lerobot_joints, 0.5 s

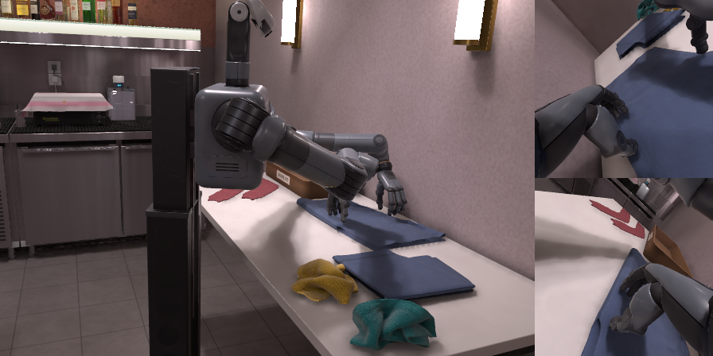R joints 65 -3 -73 74 82 -57 -35, 375 295 846, -1 1 -100, -42 91 1, 52, tips 17 13 124, 27 81 125, 6 81 125, -16 81 121. L joints 19 59 -15 84 94 -73 -62, 558 388 846, 1 -1 -100, -42 91 -2, 52, tips 17 -12 124, 27 -81 125, 6 -81 125, -16 -81 121. Torso joints 660. Base. Camera 177 -1272 1367, -3 97 -25, 100 4 4
{"right_j1.pos": 65.4, "right_j2.pos": -3.1, "right_j3.pos": -73.0, "right_j4.pos": 73.7, "right_j5.pos": 81.5, "right_j6.pos": -56.7, "right_j7.pos": -35.2, "right_grip.pos": 54, "right_thumb_x.pos": 16.7, "right_thumb_y.pos": 13.0, "right_thumb_z.pos": 123.9, "right_index_x.pos": 26.7, "right_index_y.pos": 81.1, "right_index_z.pos": 124.9, "right_middle_x.pos": 5.6, "right_middle_y.pos": 81.1, "right_middle_z.pos": 124.9, "right_ring_x.pos": -15.7, "right_ring_y.pos": 81.3, "right_ring_z.pos": 121.3, "left_j1.pos": 19.5, "left_j2.pos": 59.2, "left_j3.pos": -14.8, "left_j4.pos": 83.7, "left_j5.pos": 94.0, "left_j6.pos": -72.7, "left_j7.pos": -61.7, "left_grip.pos": 54, "left_thumb_x.pos": 16.6, "left_thumb_y.pos": -12.3, "left_thumb_z.pos": 123.5, "left_index_x.pos": 26.6, "left_index_y.pos": -80.8, "left_index_z.pos": 124.9, "left_middle_x.pos": 5.6, "left_middle_y.pos": -80.8, "left_middle_z.pos": 124.7, "left_ring_x.pos": -15.6, "left_ring_y.pos": -81.1, "left_ring_z.pos": 121.1, "t1.pos": 659.9, "forward.pos": 0.0, "left.pos": 0.0, "turn_left.pos": 0.0}

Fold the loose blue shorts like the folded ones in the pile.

{"right_j1.pos": 67.4, "right_j2.pos": -3.3, "right_j3.pos": -77.3, "right_j4.pos": 71.6, "right_j5.pos": 85.4, "right_j6.pos": -52.2, "right_j7.pos": -36.2, "right_grip.pos": 54, "right_thumb_x.pos": 16.7, "right_thumb_y.pos": 12.7, "right_thumb_z.pos": 123.9, "right_index_x.pos": 26.8, "right_index_y.pos": 81.2, "right_index_z.pos": 124.9, "right_middle_x.pos": 5.6, "right_middle_y.pos": 81.2, "right_middle_z.pos": 124.9, "right_ring_x.pos": -15.9, "right_ring_y.pos": 81.4, "right_ring_z.pos": 121.3, "left_j1.pos": 19.8, "left_j2.pos": 57.6, "left_j3.pos": -16.0, "left_j4.pos": 81.6, "left_j5.pos": 93.1, "left_j6.pos": -71.5, "left_j7.pos": -63.2, "left_grip.pos": 54, "left_thumb_x.pos": 16.7, "left_thumb_y.pos": -12.3, "left_thumb_z.pos": 123.5, "left_index_x.pos": 26.9, "left_index_y.pos": -81.2, "left_index_z.pos": 124.9, "left_middle_x.pos": 5.6, "left_middle_y.pos": -81.4, "left_middle_z.pos": 124.7, "left_ring_x.pos": -16.0, "left_ring_y.pos": -80.8, "left_ring_z.pos": 121.1, "t1.pos": 660.3, "forward.pos": 0.0, "left.pos": 0.0, "turn_left.pos": 0.0}
